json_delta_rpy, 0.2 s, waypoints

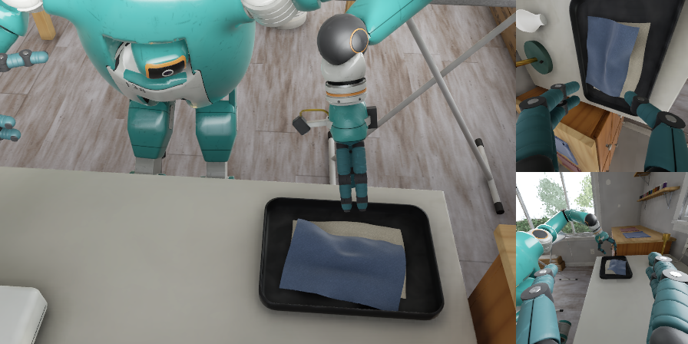R 447 -88 315, -7 99 -7, 100 7 -2, 126, tips 0 -75 146, 12 74 147, -12 74 147. L 455 392 149, 44 17 -88, -90 8 -43, 64, tips 0 41 145, 12 -40 147, -12 -41 147. Camera 960 273 763, -65 -4 -76, -7 100 0

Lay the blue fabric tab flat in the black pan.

{"right": {"position": {"x": 0.2, "y": 0.1, "z": 0.0}}, "left": {"position": {"x": 8.7, "y": -0.7, "z": -16.7}, "rotation": {"roll": -1.6, "pitch": 4.2, "yaw": -0.6}, "grip": 0.33, "thumb": {"thumb_x": 0.0, "thumb_y": -12.2, "thumb_z": 0.0}, "index": {"index_x": 0.0, "index_y": 12.2, "index_z": 0.0}, "middle": {"middle_x": 0.0, "middle_y": 12.2, "middle_z": 0.0}}}
